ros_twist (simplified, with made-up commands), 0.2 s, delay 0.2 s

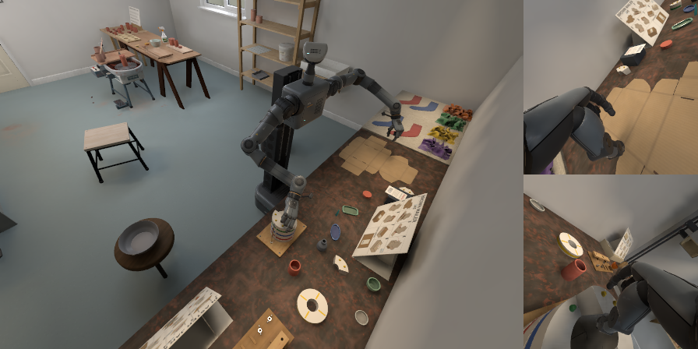R 478 -600 898, -3 -41 -91, 59 -74 31, 35, tips 17 11 124, 27 81 125, 6 44 74, -13 40 66. L 518 540 907, 3 -4 -100, -90 44 -5, 31, tips 16 -14 123, 26 -78 125, 6 -44 75, -13 -40 66. Base. Camera 788 -1113 1859, -48 50 -72, 69 72 4

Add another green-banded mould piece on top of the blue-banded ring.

right_twist: {linear: {x: 0.001, y: 0.031, z: 0.158}, angular: {x: 0.21, y: -0.01, z: 0.41}}
right_gripper: {position: 0.035}
right_thumb: {thumb_x: 0.000, thumb_y: 0.000, thumb_z: 0.000}
right_index: {index_x: 0.000, index_y: 0.000, index_z: 0.000}
right_middle: {middle_x: 0.000, middle_y: 0.000, middle_z: 0.000}
right_ring: {ring_x: 0.000, ring_y: 0.000, ring_z: 0.000}
left_twist: {linear: {x: 0.000, y: 0.000, z: 0.000}, angular: {x: 0.00, y: 0.00, z: 0.00}}
left_gripper: {position: 0.031}
left_thumb: {thumb_x: 0.000, thumb_y: 0.000, thumb_z: 0.000}
left_index: {index_x: 0.000, index_y: 0.000, index_z: 0.000}
left_middle: {middle_x: 0.000, middle_y: 0.000, middle_z: 0.000}
left_ring: {ring_x: 0.000, ring_y: 0.000, ring_z: 0.000}
cmd_vel: {linear: {x: 0.000, y: 0.000}, angular: {z: 0.00}}
